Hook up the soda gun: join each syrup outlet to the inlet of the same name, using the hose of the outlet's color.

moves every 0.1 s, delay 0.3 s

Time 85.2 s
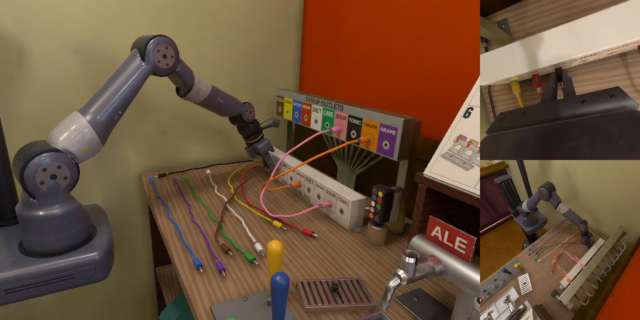C519 R530604526546586520540500408013e449506468

hold
R497497498500500500513
R498497498
hold
hold
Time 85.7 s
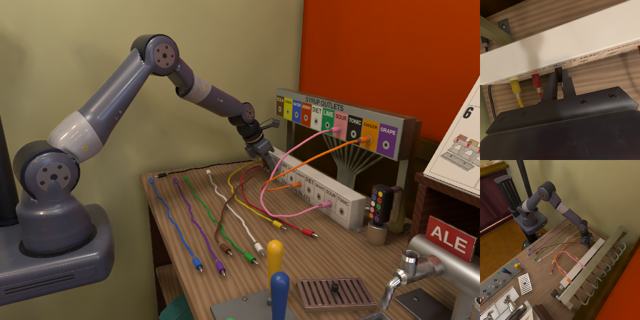C519 R530604526546586520540500409016e449506468

hold
hold
hold
R495491496
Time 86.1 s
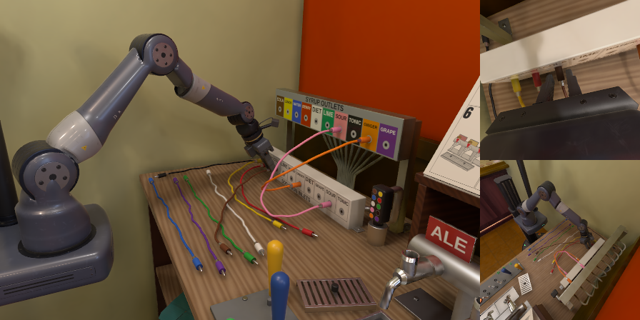C519 R530603526546586520540500409026e449506468

R489483491500501500500
R484477477500504500500
R481478462500508499500
R480483451501516498500
R480490444501522498500
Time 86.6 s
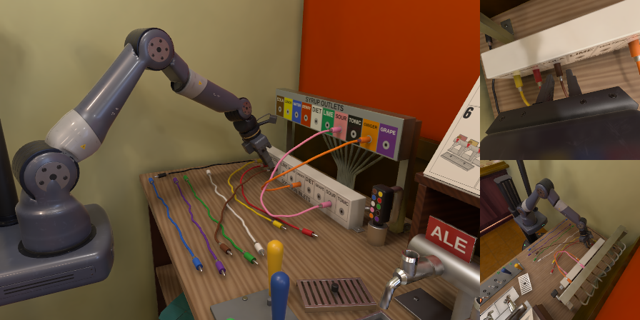C519 R526598521547586519538500408026e445500464

R481496442500525497500
R481498440500526497500
R482499439500526497500
R483500439499527497500
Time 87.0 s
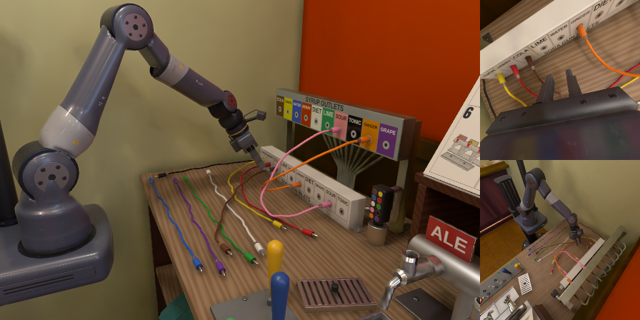C519 R517593499553584505510500401026e435489454

R482501440498527497500
R482501439498526497500
R482500439498526497500
R482500439498527497500
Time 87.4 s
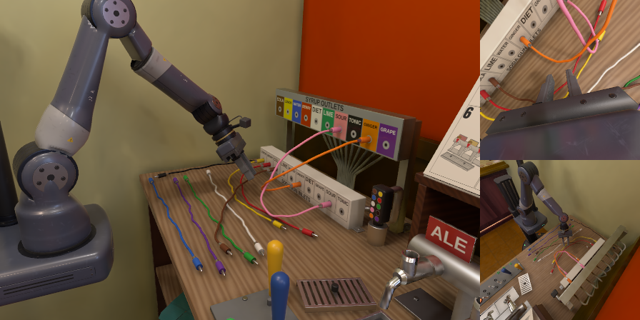C519 R509593473555582483471500404026e430484448

R482501439498527497500
R482502440497527498500
R482503441497526498500
R483505443497525499500
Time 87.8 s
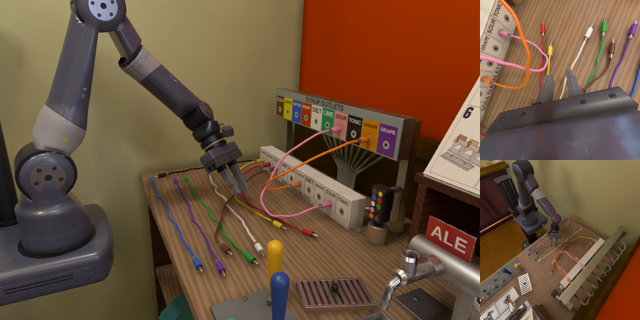C519 R501593446547579461436500423026e427482442

R487509451497519499500
R491513463498512499500
R495514476499507500500
R500512489
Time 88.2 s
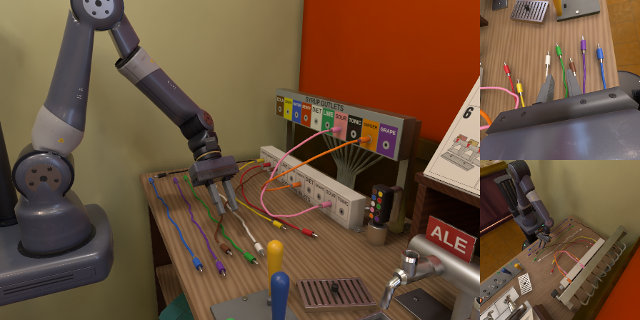C519 R494595423532576443414499449026e430482437

R501507496
hold
hold
hold
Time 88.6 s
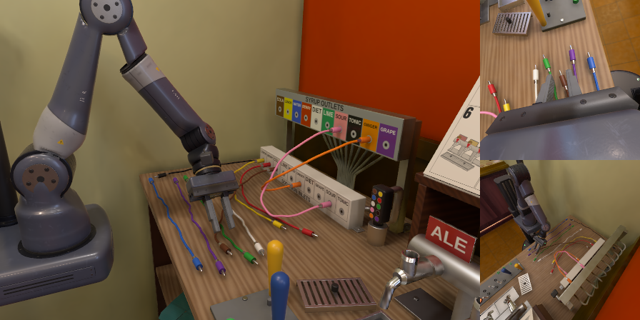C519 R493600416529575441411498455026e435484436

hold
hold
R500500500
R500501501
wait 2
R500499499
R500500499500500500494
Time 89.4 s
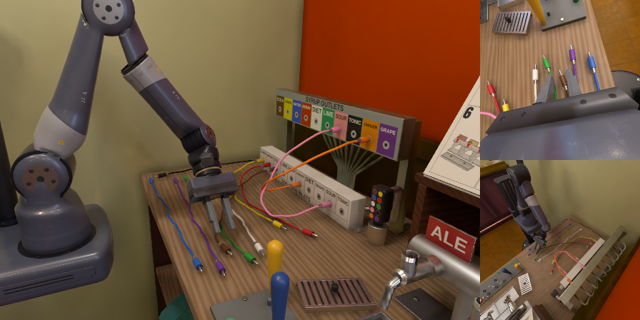C519 R493601416529575441411498454026e435484437

R499503499500499500500
R499508500500496500500
R500514500500493499500
R500518500500492499500
R499518500500494500500
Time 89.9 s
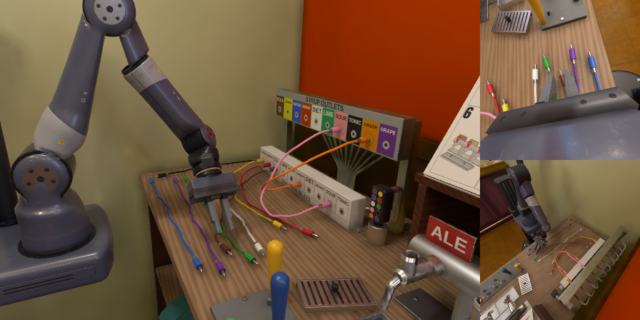C519 R493602416530575441412498453020e436485437

R499514499
R499510499
R499506500
R500503500
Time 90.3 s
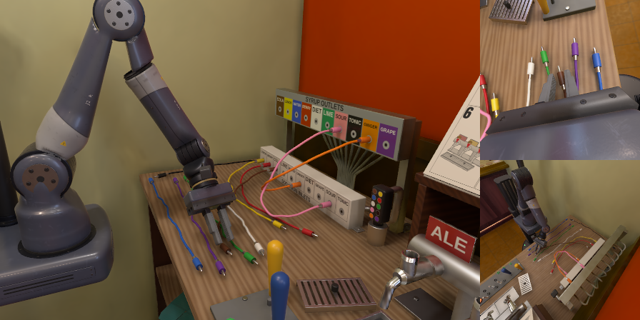C519 R493609416535575444417499445020e442488439

hold
hold
R499499499500500500480
hold
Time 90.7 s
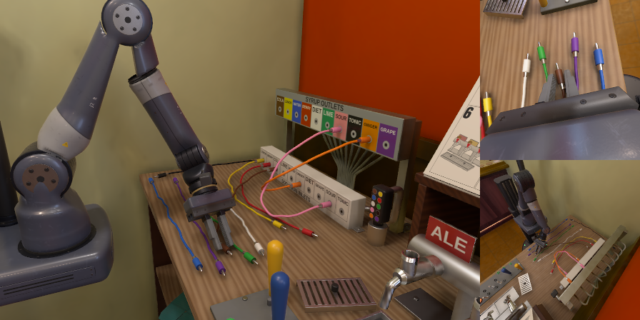C519 R493612416535575444416499445020e443489439

hold
hold
hold
hold
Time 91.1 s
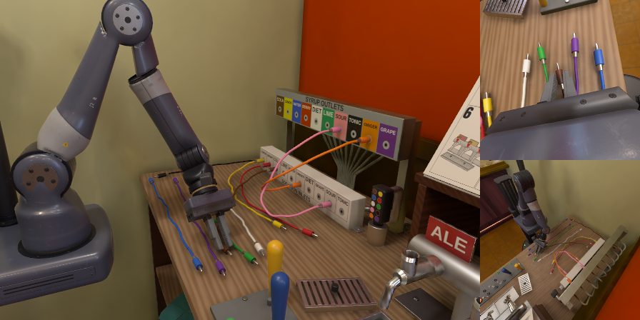C519 R493612416535575444416499445014e443489439

R500489501
R500476503500499500500
R501463513500496500500
R503455525500492500500
R504453537500488500500
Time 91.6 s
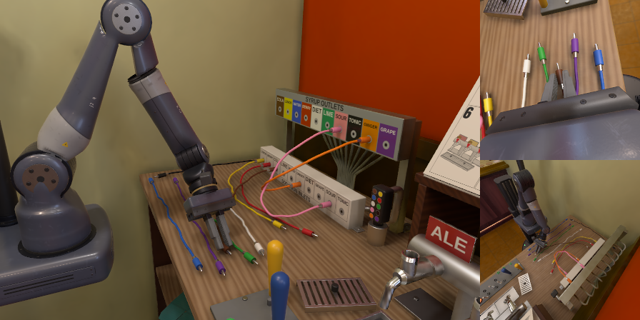C519 R493608417536575444417499445013e439486438

R505458544500485500500
R506462549500483500500
R507464552501482500500
R506466553501483500500
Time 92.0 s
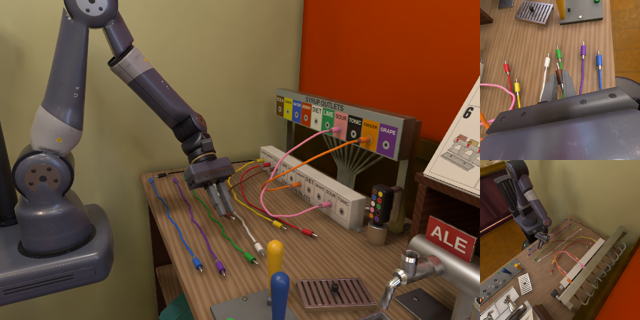C519 R495589430543575450426499433013e421478436

R506468554500483500500
R506470556500482500500
R506472557501482500500
R506473559501482500500
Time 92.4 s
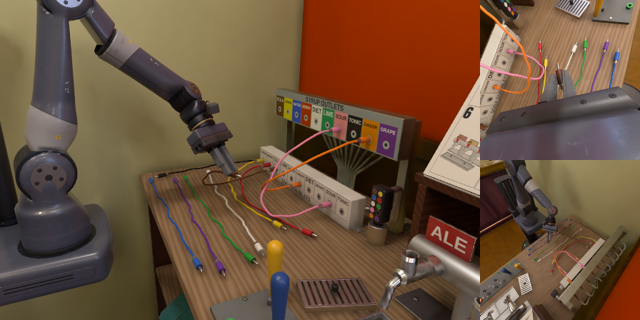C519 R497574453555575463445499416013e412476435

R506475561500482500500
R505478560500483500500
R504480560501483500500
R504480562501482500500
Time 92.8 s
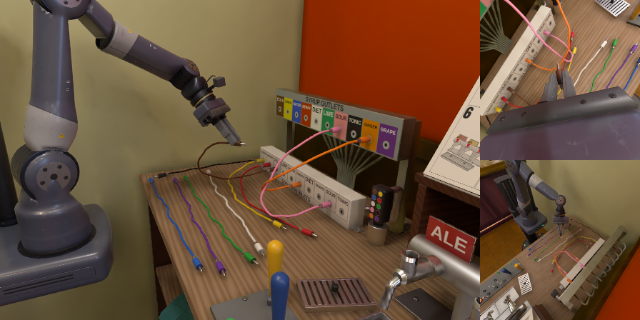C519 R500562479562575479470499405013e412477439

R505481561501482500500
R506482562501482500500
R508484562501482499500
R512488562500482499500
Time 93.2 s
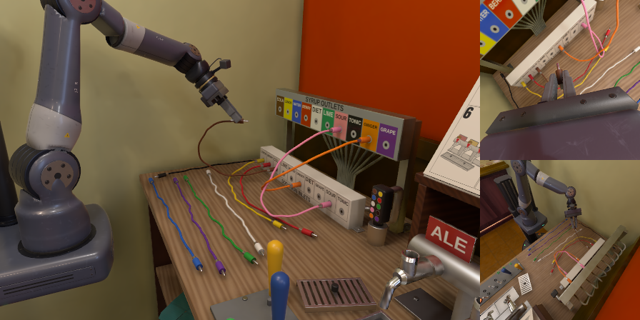C519 R502553506565576496496498400013e415479447

R518493560500483500500
R529505550501484500500
R539516538501485500500
R542520527501490500500
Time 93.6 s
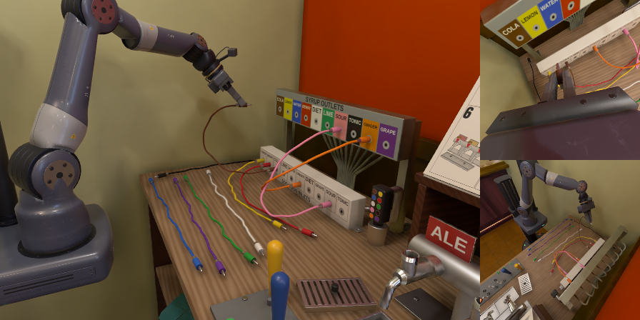C519 R507547534564576514523498403013e423486460

R539519517501495499500
R529512509
R520505505
R510500502
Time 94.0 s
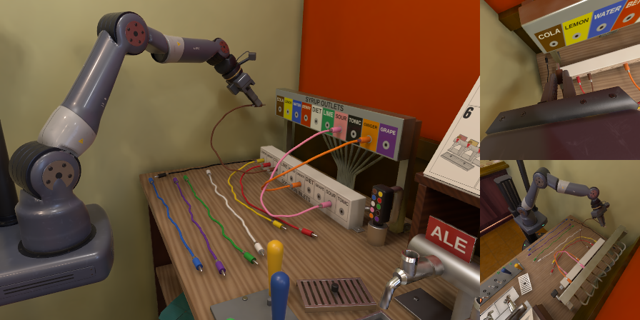C519 R523554550560576525540499408013e436499471

hold
hold
hold
hold
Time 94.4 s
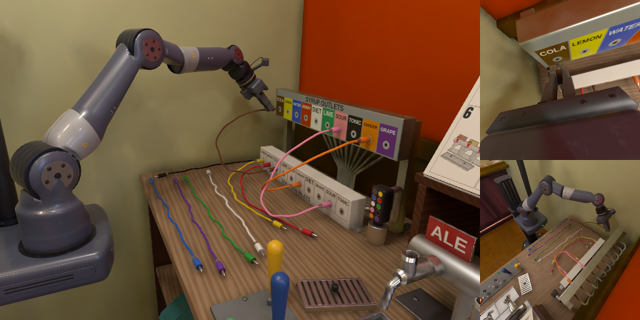C519 R530556553560575526541499409013e440503474

hold
R499498497
hold
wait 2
R501500499
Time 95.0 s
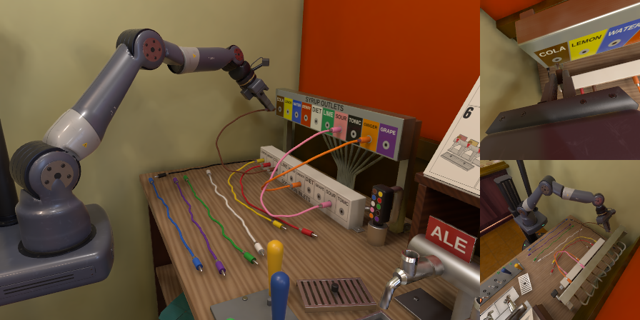C519 R530556552561575526541499409013e439503473

R503500500
R504499500
R505498500
R506499501
R507500502501500500500
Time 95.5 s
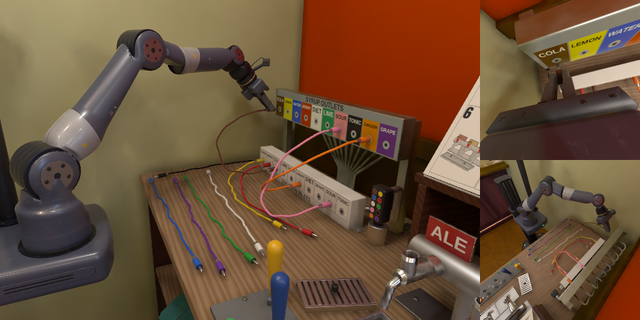C519 R531556553560575526541499409013e440504474

R508498503
R510498503
R511498503
R512498504501500498500
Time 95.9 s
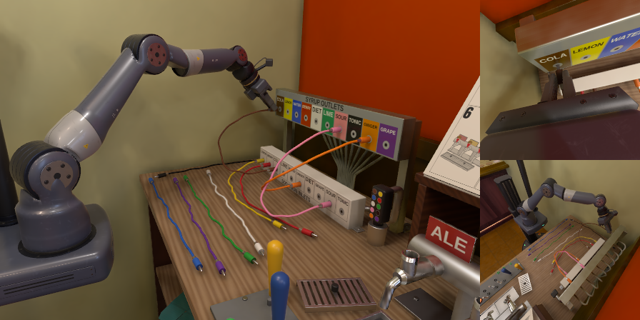C519 R534557554560576526541499409013e443508476

R513499504
R513499504502500497500
hold
hold
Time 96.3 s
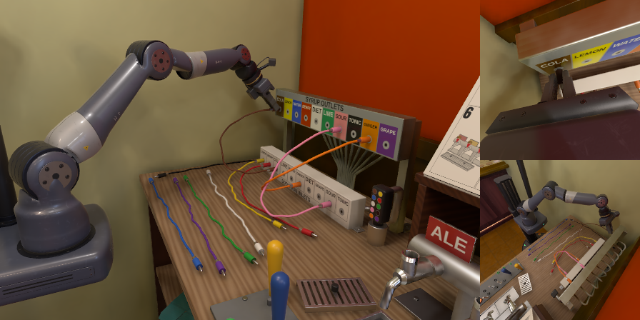C519 R536556555559576525540499408013e445511477

R511498504
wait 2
R504498500
R498498498502500498500
R497498497
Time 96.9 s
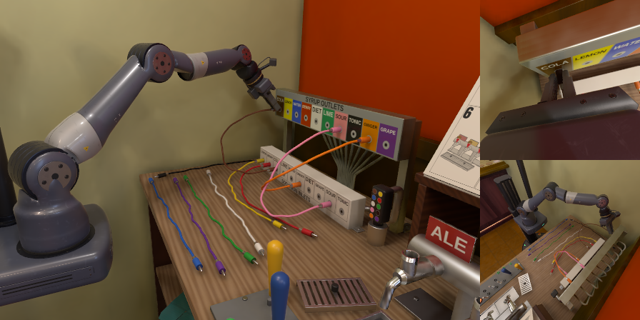C519 R536556555559577525540499408013e445512478

R497498497
hold
hold
R499498497500500500512
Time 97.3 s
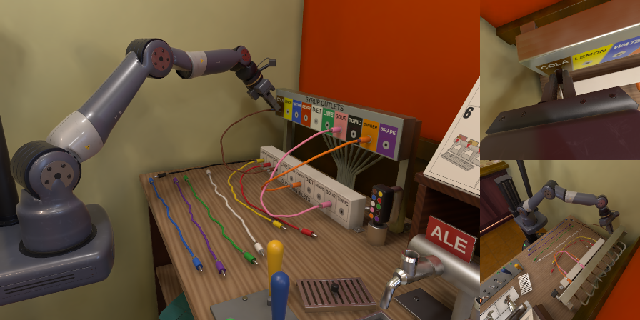C519 R536557555560575526540500409013e444508476

R499498498
hold
hold
hold
hold
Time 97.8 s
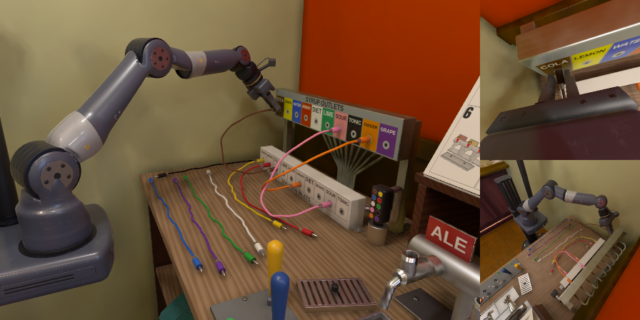C519 R535556555561575527541500409025e443508476

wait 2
R495490495
R490481489
R484476473500503500500
R482478457500507501500
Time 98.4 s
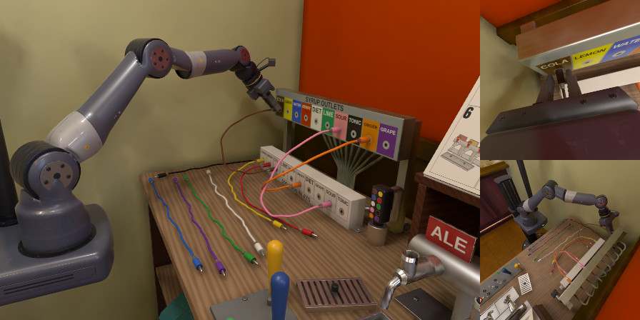C519 R535555554560575526540500409025e443508476

R483485445499512502500
R485493439499517503500
R486498436499520503500
R487501436499521503500
